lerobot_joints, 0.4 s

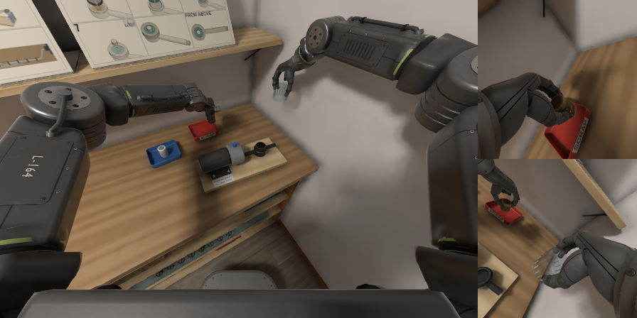R joints 111 28 -112 61 111 -52 1, 689 -155 260, 0 0 -100, 88 47 -1, 45, tips 13 10 104, 20 68 105, 6 67 105, -9 36 47, -18 35 42. L joints 100 21 -121 65 69 -34 59, 727 123 121, 17 -2 -99, -98 11 -17, 27, tips 13 -19 104, 20 -59 105, 6 -59 105, -8 -35 48, -18 -35 43. Torso joints 729. Base. Head 0 50. Camera 132 0 544, 64 0 -77, 0 -100 0
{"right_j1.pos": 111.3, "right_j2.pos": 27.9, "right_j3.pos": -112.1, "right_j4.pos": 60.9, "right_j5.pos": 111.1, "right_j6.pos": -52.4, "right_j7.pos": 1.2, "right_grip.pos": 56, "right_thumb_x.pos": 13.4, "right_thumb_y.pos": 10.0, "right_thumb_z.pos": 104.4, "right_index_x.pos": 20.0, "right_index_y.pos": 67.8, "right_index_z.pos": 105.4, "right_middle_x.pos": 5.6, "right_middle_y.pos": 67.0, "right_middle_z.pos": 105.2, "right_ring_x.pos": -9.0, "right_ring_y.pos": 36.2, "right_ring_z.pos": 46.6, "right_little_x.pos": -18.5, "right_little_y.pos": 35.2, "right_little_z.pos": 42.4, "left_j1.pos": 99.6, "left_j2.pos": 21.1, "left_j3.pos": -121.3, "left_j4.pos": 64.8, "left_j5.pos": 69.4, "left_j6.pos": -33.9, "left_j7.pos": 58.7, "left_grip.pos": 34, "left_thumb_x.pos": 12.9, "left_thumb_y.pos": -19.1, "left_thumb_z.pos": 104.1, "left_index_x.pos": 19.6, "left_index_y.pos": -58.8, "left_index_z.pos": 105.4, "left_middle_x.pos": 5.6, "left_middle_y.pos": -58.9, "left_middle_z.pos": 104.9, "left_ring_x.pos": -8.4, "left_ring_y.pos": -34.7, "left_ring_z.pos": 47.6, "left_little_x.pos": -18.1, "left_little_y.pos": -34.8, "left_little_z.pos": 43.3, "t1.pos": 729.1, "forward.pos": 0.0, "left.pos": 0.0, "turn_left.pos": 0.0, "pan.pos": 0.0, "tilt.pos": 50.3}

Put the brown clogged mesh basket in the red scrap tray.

{"right_j1.pos": 111.3, "right_j2.pos": 27.9, "right_j3.pos": -112.1, "right_j4.pos": 61.1, "right_j5.pos": 111.0, "right_j6.pos": -52.4, "right_j7.pos": 1.3, "right_grip.pos": 37, "right_thumb_x.pos": 15.2, "right_thumb_y.pos": 33.3, "right_thumb_z.pos": 100.3, "right_index_x.pos": 19.3, "right_index_y.pos": 55.4, "right_index_z.pos": 103.4, "right_middle_x.pos": 5.1, "right_middle_y.pos": 54.9, "right_middle_z.pos": 102.3, "right_ring_x.pos": -9.2, "right_ring_y.pos": 36.4, "right_ring_z.pos": 46.3, "right_little_x.pos": -18.1, "right_little_y.pos": 35.1, "right_little_z.pos": 42.4, "left_j1.pos": 89.9, "left_j2.pos": 16.6, "left_j3.pos": -123.0, "left_j4.pos": 45.9, "left_j5.pos": 71.8, "left_j6.pos": -29.3, "left_j7.pos": 57.1, "left_grip.pos": 15, "left_thumb_x.pos": 14.9, "left_thumb_y.pos": -32.0, "left_thumb_z.pos": 101.1, "left_index_x.pos": 18.6, "left_index_y.pos": -51.8, "left_index_z.pos": 103.4, "left_middle_x.pos": 5.5, "left_middle_y.pos": -53.1, "left_middle_z.pos": 103.0, "left_ring_x.pos": -8.6, "left_ring_y.pos": -35.4, "left_ring_z.pos": 47.0, "left_little_x.pos": -17.6, "left_little_y.pos": -34.0, "left_little_z.pos": 43.9, "t1.pos": 730.0, "forward.pos": 0.1, "left.pos": 0.0, "turn_left.pos": 0.0, "pan.pos": -0.1, "tilt.pos": 50.3}
